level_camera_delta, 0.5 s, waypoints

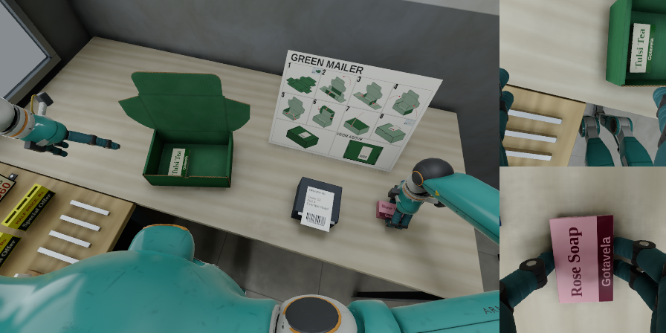R 439 687 216, 17 99 -4, -28 1 -96, 48, tips 0 -32 145, 12 33 146, -12 33 147. L -405 506 322, 19 95 26, 98 -18 -4, 126, tips 0 75 145, 12 -74 147, -12 -74 147. Base. Camera 706, 1 88 47, 100 -1 0

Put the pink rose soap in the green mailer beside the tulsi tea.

R479400505500494500485t500509498i500492499m500493499 L500500500t500500500i500501500m500500500 B500500500
